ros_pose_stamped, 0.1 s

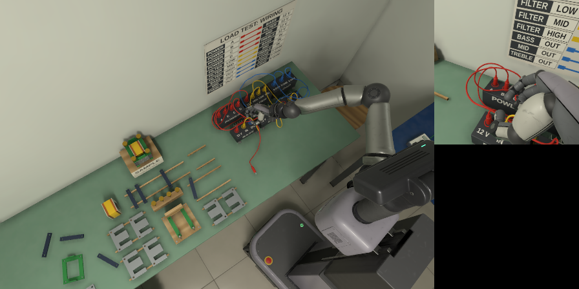R 576 -96 162, 13 63 -76, 98 -19 1, 10, tips 15 23 91, 15 56 92, 5 37 63, -8 34 55. Base. Camera 224 436 1329, 28 -28 -92, -68 -73 1
pose: {position: {x: 0.5764, y: -0.0962, z: 0.1620}, orientation: {x: -0.723, y: -0.599, z: -0.269, w: 0.213}}
gripper: {position: 0.0101}
thumb: {thumb_x: 0.0146, thumb_y: 0.0234, thumb_z: 0.0906}
index: {index_x: 0.0150, index_y: 0.0556, index_z: 0.0920}
middle: {middle_x: 0.0051, middle_y: 0.0366, middle_z: 0.0627}
ring: {ring_x: -0.0082, ring_y: 0.0337, ring_z: 0.0551}
base: {forward: 0.0000, left: 0.0000, turn_left: 0.000}

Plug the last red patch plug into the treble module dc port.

pose: {position: {x: 0.5535, y: -0.0793, z: 0.1520}, orientation: {x: -0.655, y: -0.681, z: -0.232, w: 0.233}}
gripper: {position: 0.0103}
thumb: {thumb_x: 0.0147, thumb_y: 0.0232, thumb_z: 0.0906}
middle: {middle_x: 0.0053, middle_y: 0.0365, middle_z: 0.0620}
ring: {ring_x: -0.0082, ring_y: 0.0333, ring_z: 0.0553}
base: {forward: -0.0001, left: -0.0001, turn_left: 0.000}
